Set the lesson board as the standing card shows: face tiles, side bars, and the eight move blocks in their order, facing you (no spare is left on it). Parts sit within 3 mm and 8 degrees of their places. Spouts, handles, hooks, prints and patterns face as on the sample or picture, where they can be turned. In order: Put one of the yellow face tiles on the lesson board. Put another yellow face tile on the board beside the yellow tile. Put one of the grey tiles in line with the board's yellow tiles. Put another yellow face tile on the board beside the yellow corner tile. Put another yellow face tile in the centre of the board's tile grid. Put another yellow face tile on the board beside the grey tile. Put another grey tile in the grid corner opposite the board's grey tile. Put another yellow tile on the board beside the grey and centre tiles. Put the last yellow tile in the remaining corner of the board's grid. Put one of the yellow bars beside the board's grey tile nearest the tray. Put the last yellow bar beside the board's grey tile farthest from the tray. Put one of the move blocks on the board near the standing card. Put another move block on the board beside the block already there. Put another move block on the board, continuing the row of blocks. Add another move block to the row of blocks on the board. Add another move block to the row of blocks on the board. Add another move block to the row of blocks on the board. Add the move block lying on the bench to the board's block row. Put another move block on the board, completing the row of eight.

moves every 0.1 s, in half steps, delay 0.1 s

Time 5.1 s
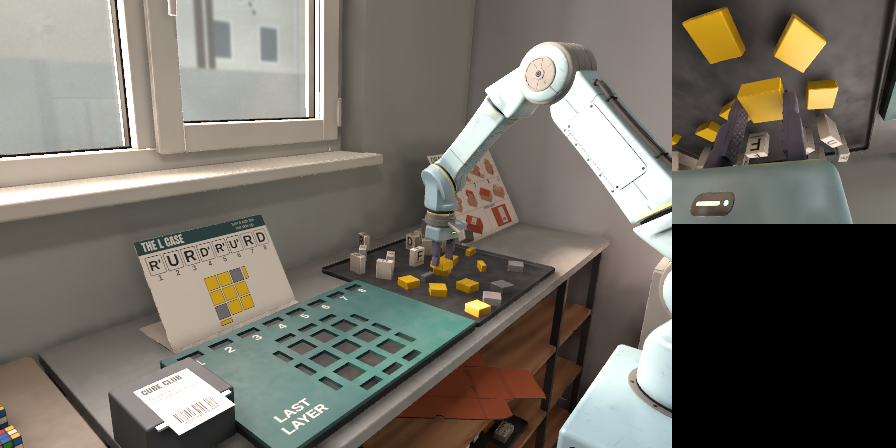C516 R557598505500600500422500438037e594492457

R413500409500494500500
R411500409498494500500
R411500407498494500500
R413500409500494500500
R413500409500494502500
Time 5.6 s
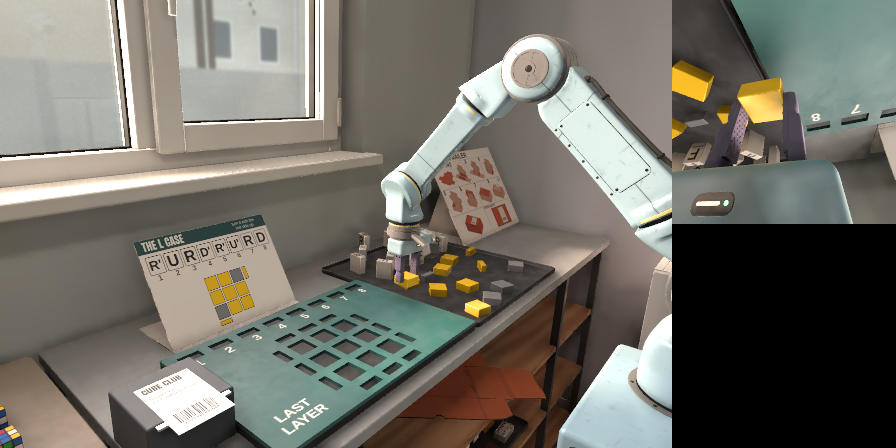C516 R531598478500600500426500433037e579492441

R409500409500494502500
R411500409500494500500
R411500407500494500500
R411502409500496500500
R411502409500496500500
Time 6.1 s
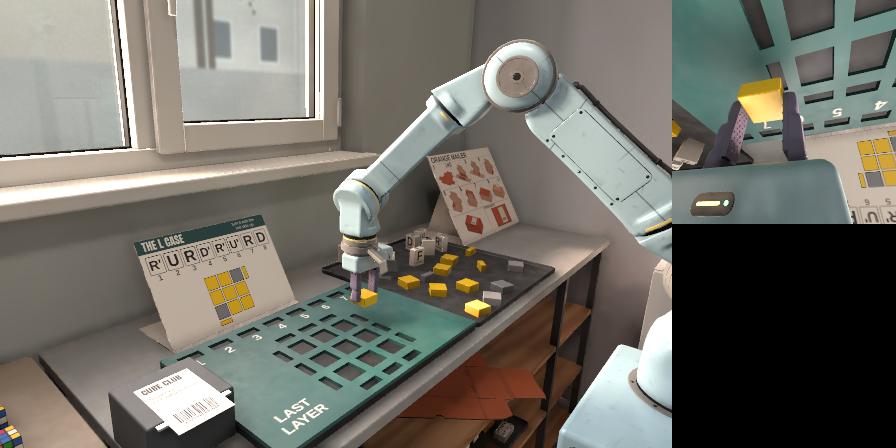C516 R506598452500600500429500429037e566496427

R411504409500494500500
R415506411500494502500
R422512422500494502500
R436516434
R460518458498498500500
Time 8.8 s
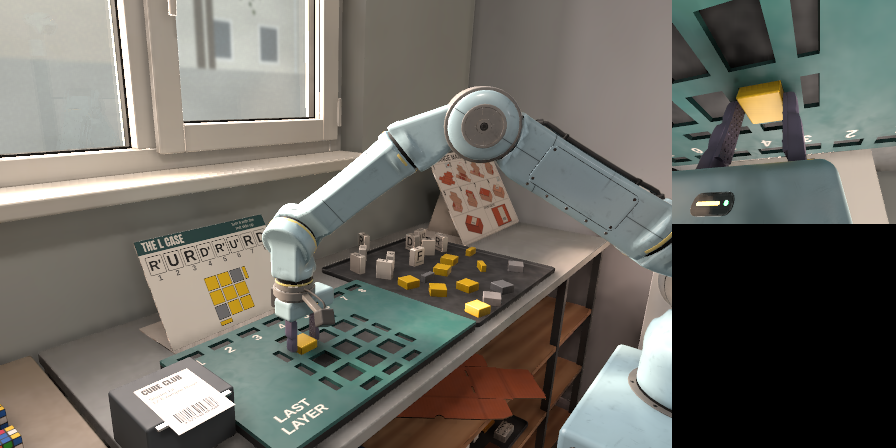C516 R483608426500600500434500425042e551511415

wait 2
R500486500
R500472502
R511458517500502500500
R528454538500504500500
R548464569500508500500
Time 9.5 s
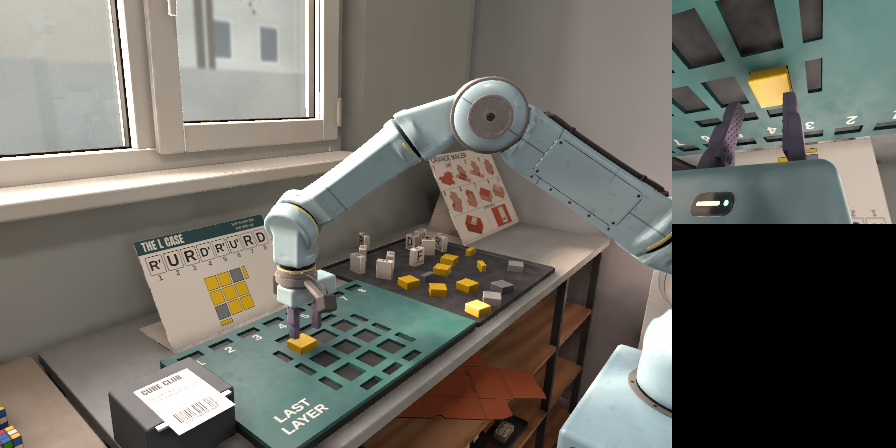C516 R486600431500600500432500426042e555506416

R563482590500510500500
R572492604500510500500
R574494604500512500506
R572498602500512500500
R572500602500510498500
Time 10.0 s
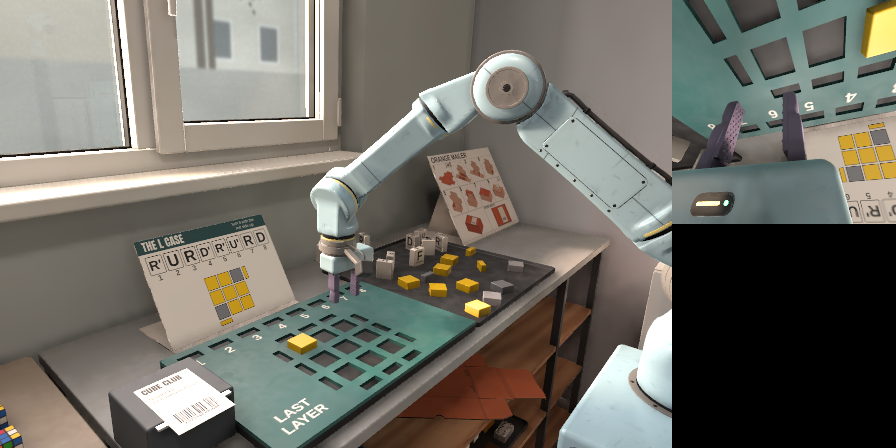C516 R505597458499600500425499434048e565498430

R573498600500510498500
R572500602500512500500
R570500602500512500500
R572504602500512500500
R572508602500512500500
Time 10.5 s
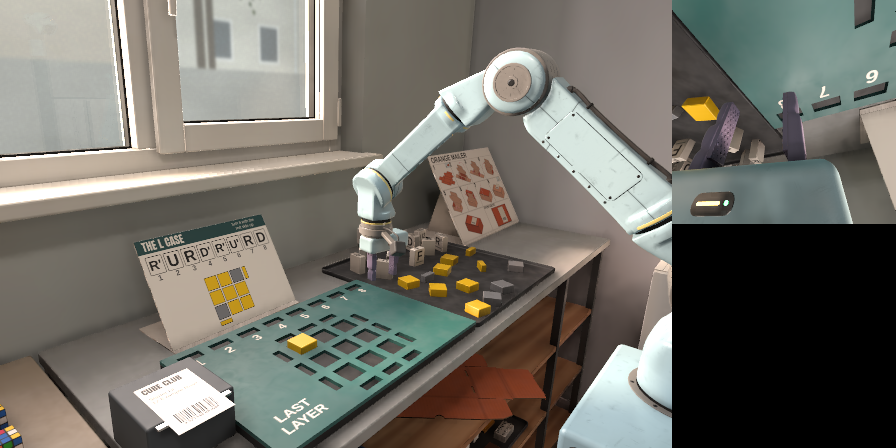C516 R524597486500600500418500442048e575497445

R569514598500510500500
R559522585500508498500
R548528569500508498500
R530528542
R513524519
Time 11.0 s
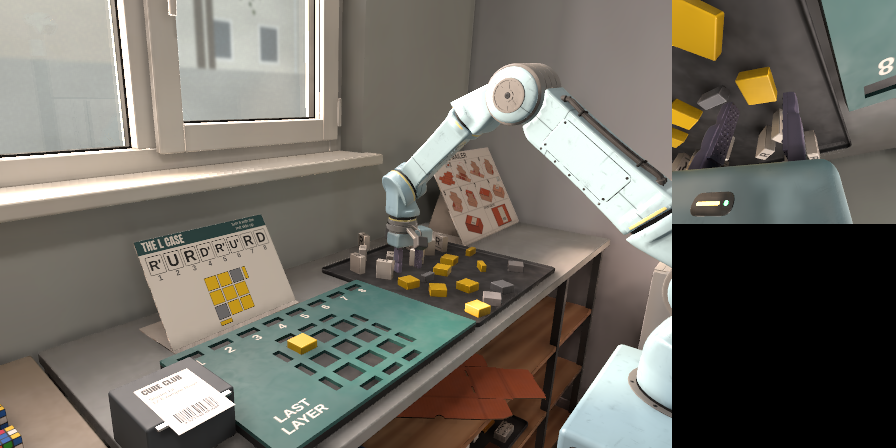C516 R538603506500600499414500448048e580501456

R504512506
R500504502
hold
hold
R500510498500502502500
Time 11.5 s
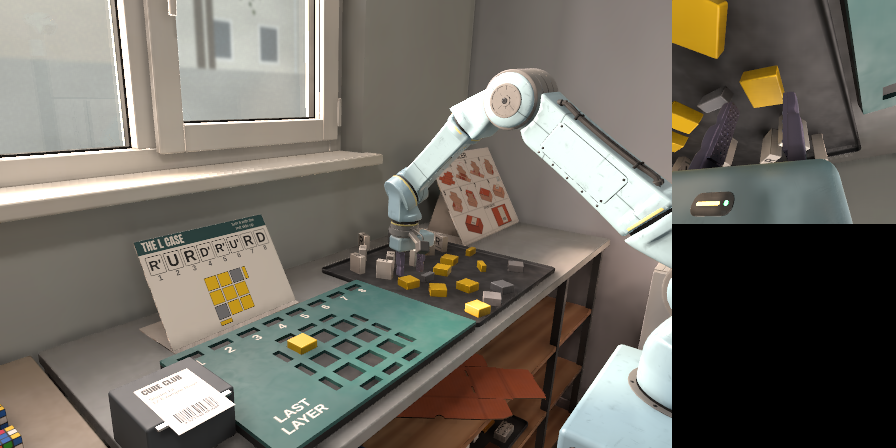C516 R539605508500600500414500448048e580503458

R498520498
R498524500500502500500
R500522502
R502516502
R504508502
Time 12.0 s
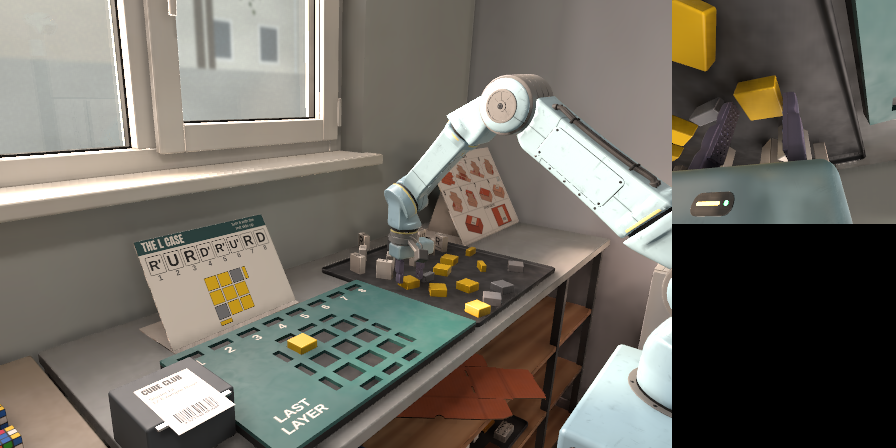C516 R539610508500600500414500450048e579505460

hold
R502500500
R500500500500500500460
R500500500500500500460
R500500500500500500460
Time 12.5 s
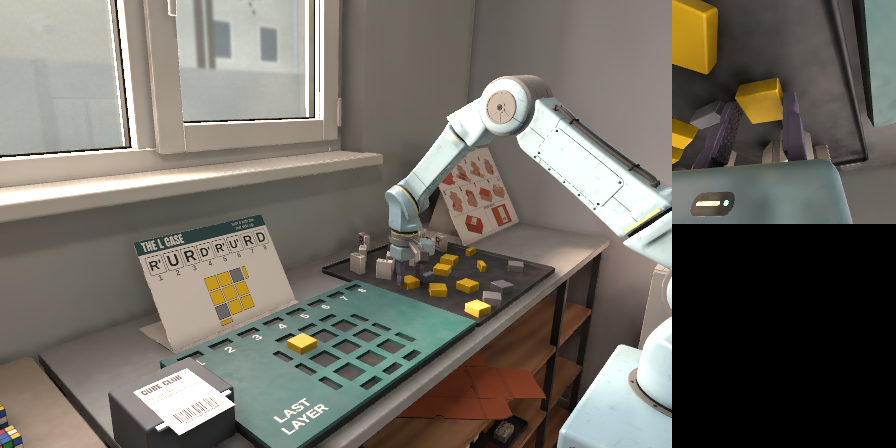C516 R539611508500600500414500450038e579506460

R500500500500500500490
R500500500500500500490
R500500500500500500490
hold
hold
R500488500
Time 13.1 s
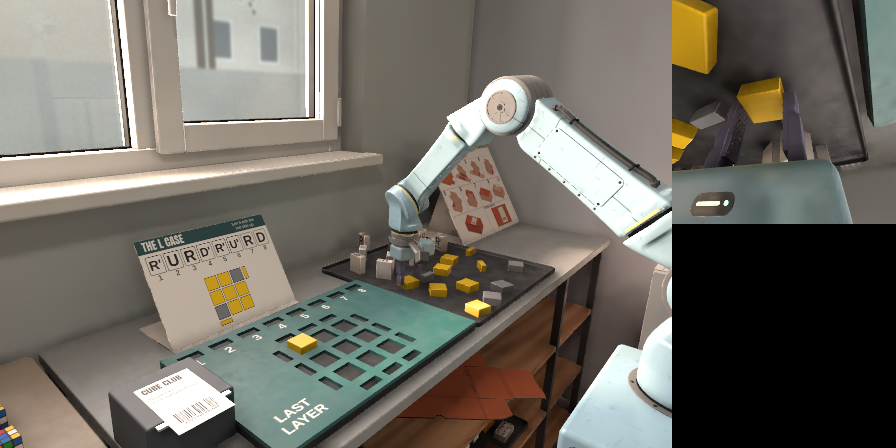C516 R539611508500600500414500450037e579506460

R496474496
R485458479500496500500
R470452456500494500500
R452460427500492500500
R439476406500488500500
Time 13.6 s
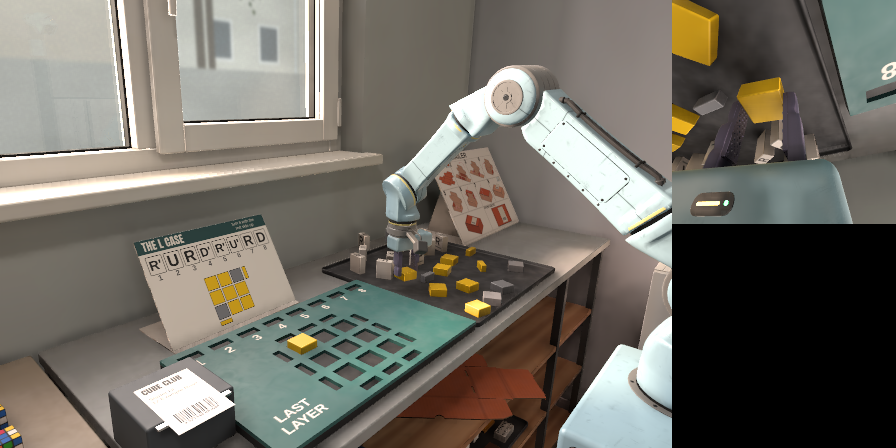C516 R535601501499600500415500447037e578499452

R430488398500486500500
R432492398500488500500
R430498398500488498500
R430498398500486500500
R430500398500486500500
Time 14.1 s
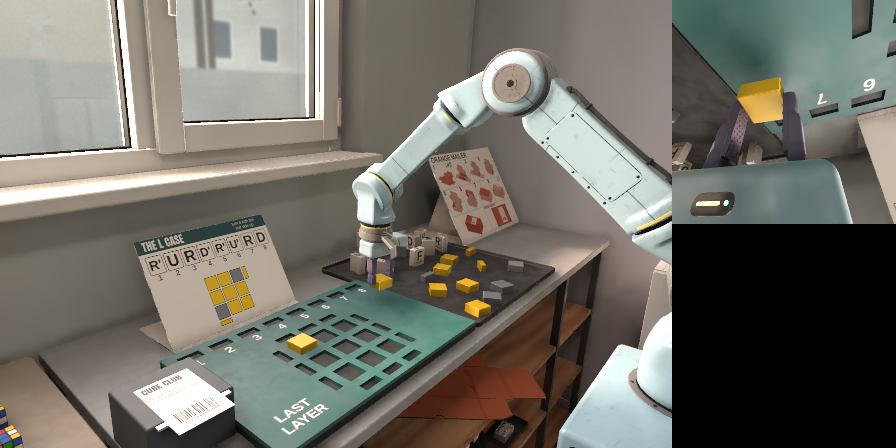C516 R516599473500600500422500437037e570497436

R432502398500488500500
R432506398498488500500
R433508402498488500500
R439512412500488500500
R452516429500490500500
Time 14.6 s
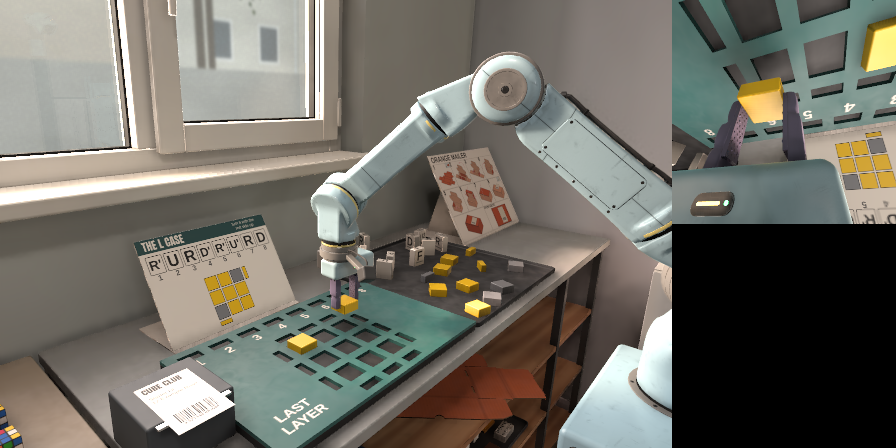C516 R498600445500600500430500428037e560501423

R470518456
R487518479500498502500
R494512494
R500504498
hold
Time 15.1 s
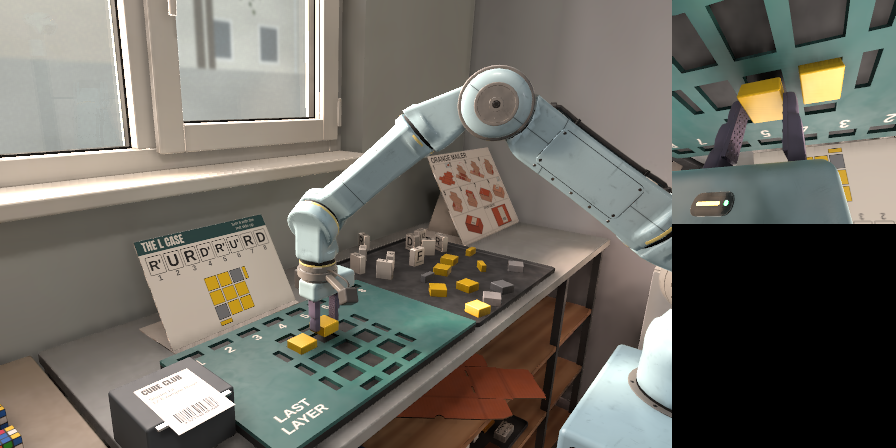C516 R492604437500600500433500426037e557504420

hold
R500504500
R500510502500500498500
R500514502
R500516500
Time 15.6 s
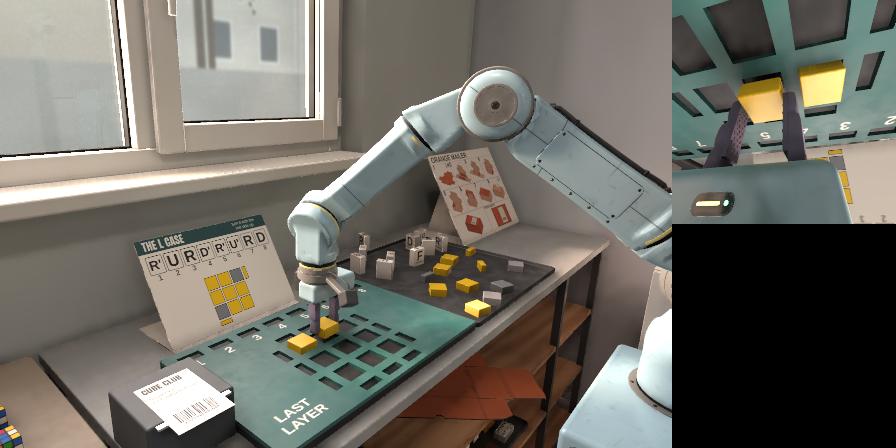C516 R492605437501600500433500426037e556505420

R500514500
R500508500
R500504500
hold
hold
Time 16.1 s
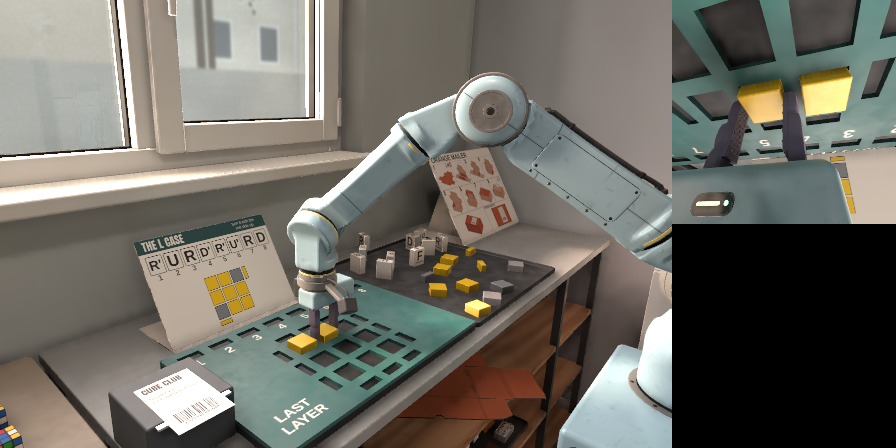C516 R492608437501600500433500426037e555506420

R500500500498500500510
R500500500498500500505
hold
hold
hold
hold
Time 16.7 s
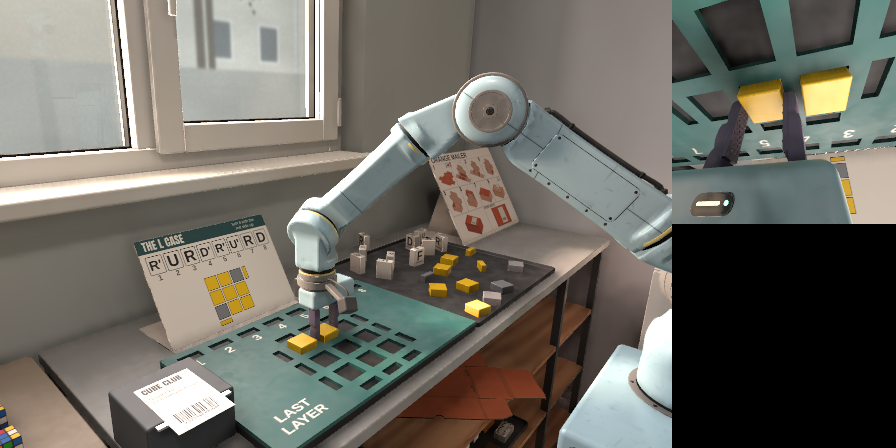C516 R492608437501600499433500426042e555506421

hold
hold
R500488498
R502472500
R522456509500496500500
R549454525500492500500
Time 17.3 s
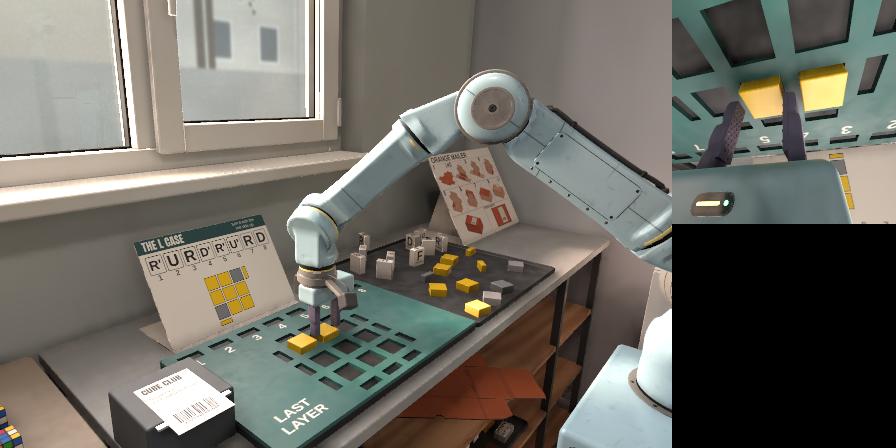C516 R493605437501600499433500426042e556505421

R584464541500490500500
R607482552500486500500
R617492557500484500500
R617496557502484500506
R619498557500484500500
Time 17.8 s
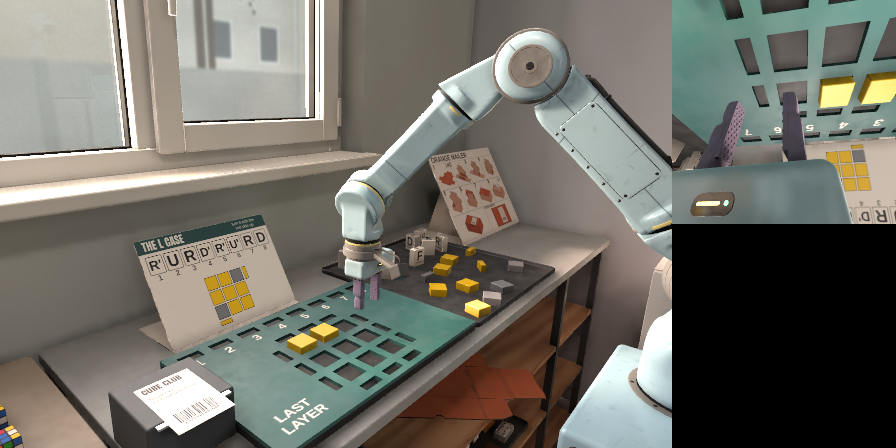C516 R518597450500600499443500418042e576488429

R617498557500484500500
R619500559500482498500
R619500557500482498500
R617502557500484500500
R615502556500484500500
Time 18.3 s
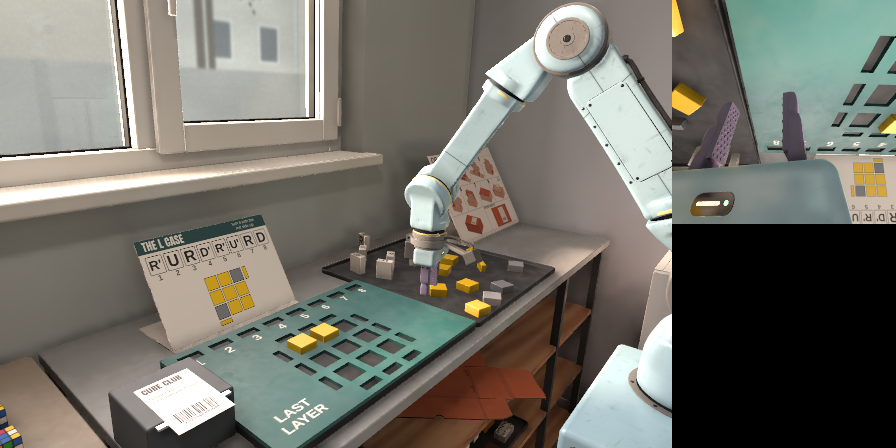C516 R551597466500600499457499410048e594481438

R617506557500484500500
R613512556502484500500
R600520548502486500500
R582528539500490498500
R551530525500494498500
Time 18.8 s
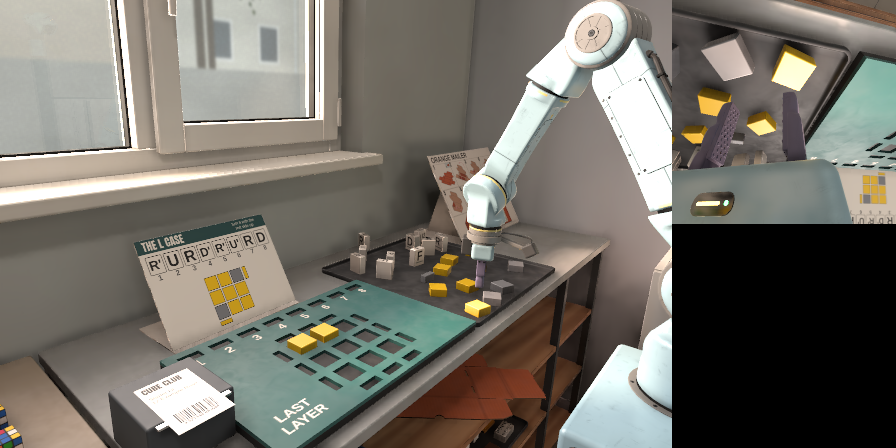C516 R581600480499600500470500405048e609480448

R523526513
R508514504500498500500
hold
hold
hold
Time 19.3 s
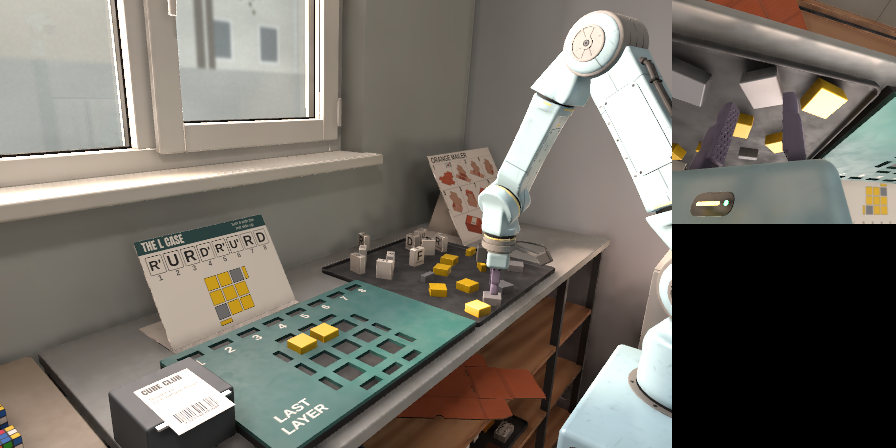C516 R586605483500600500473500404048e610482452

R500500500
R500502500
R500510500
R500518500
R500522500500502500500
R500522500
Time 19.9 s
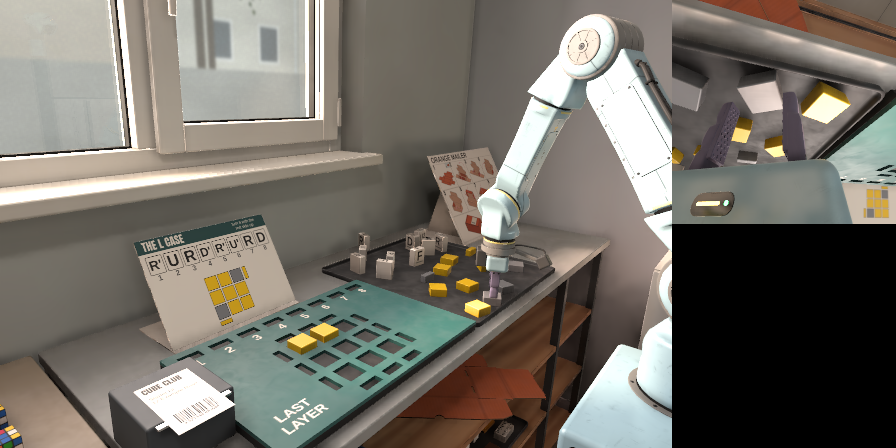C516 R586607483500600500473500404048e609483453

R502516502
R502508504
R502504504
hold
hold
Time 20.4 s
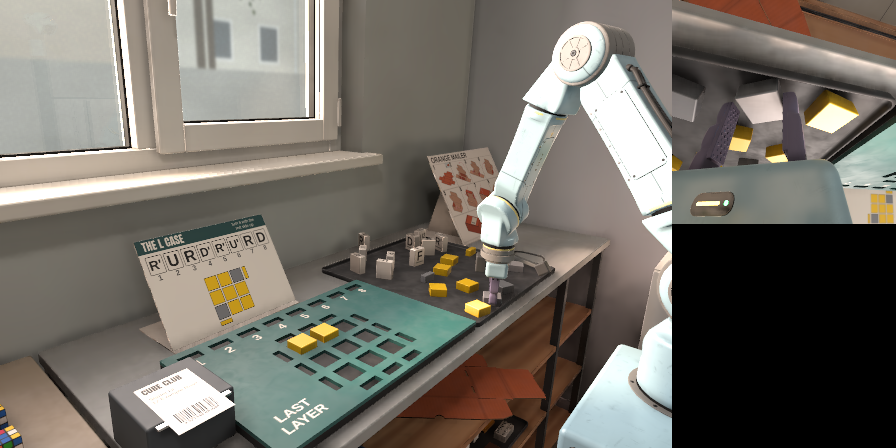C516 R586611484500600500472500404048e607485456

R500498500500500500460
R500500500500500500460
R500500500500500500460
R500500500500500500462
hold
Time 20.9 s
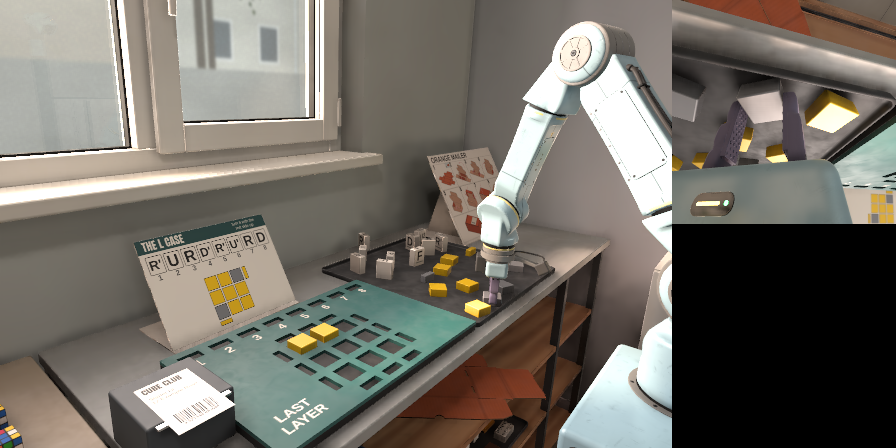C516 R586610484500600500472500404037e607485456

hold
hold
hold
R500488500
R496474498
R484460493500502500500
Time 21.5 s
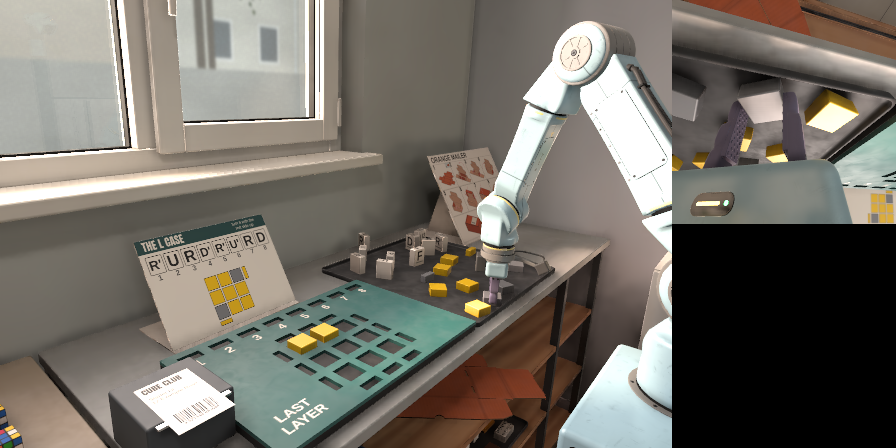C516 R586609484500600500472500404037e608483454

R467452486500504500500
R433460472500510500500
R406476461500514500500
R392490454500516500500
R390494454500518500500
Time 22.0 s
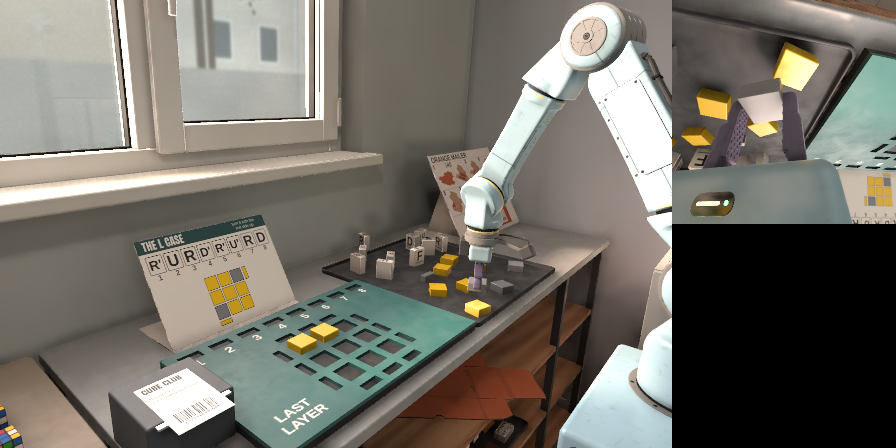C516 R569599477500600500464500407037e600480443

R388498454500518500500
R390500454500516500500
R391500452500516500500
R390500454498516500500
R388500454500516502500
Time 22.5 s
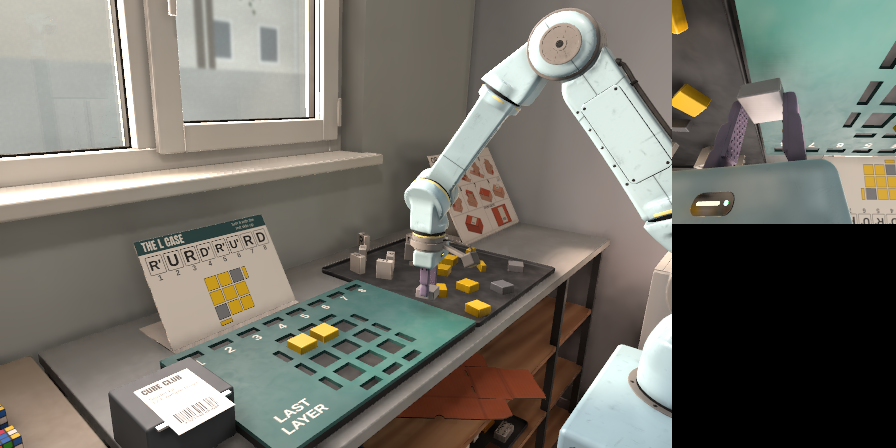C516 R539599463501600500449500414037e582486435

R390502454500516502500
R392506454500516500500
R396510456500516500500
R408512461500514500500
R428514468500512500500
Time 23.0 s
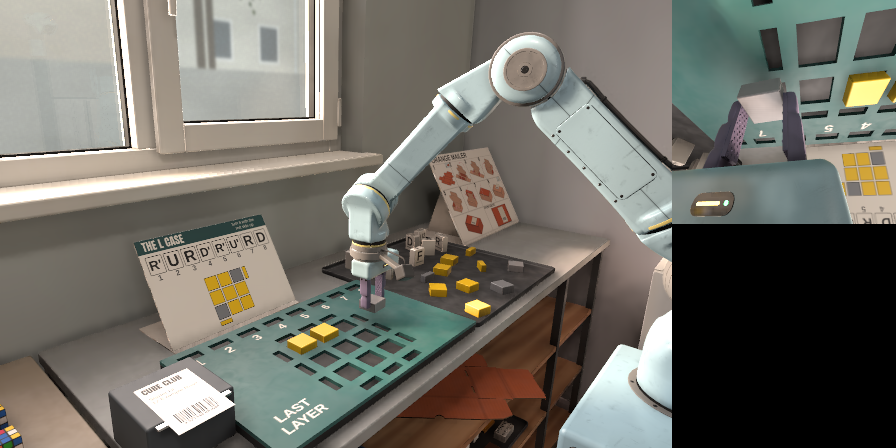C516 R513600452501600500438500422037e569494428

R455518481500508502500
R478520491
R494512500
R498504500500500500500
hold
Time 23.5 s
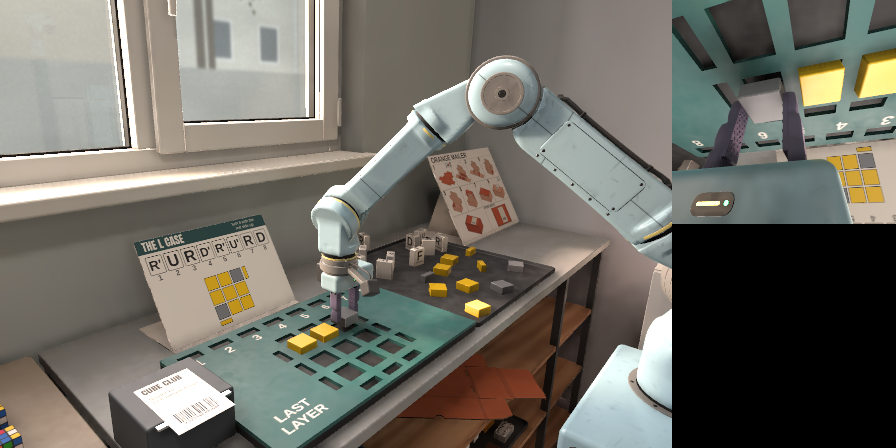C516 R502604447500600500433500426037e561501425

hold
R500504502
R502508502500502500500
R500512502
R500514500
R500512500
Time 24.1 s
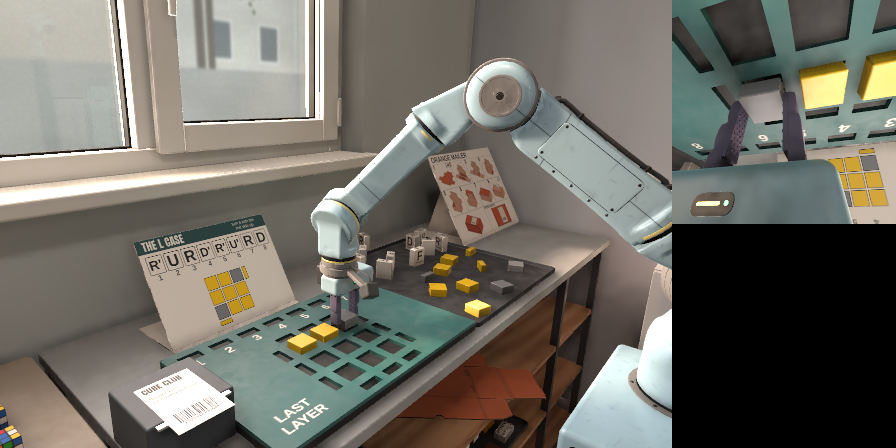C516 R502606447500600500432500426037e560502426

R500510500
R500508500
hold
hold
R500500500500500500510
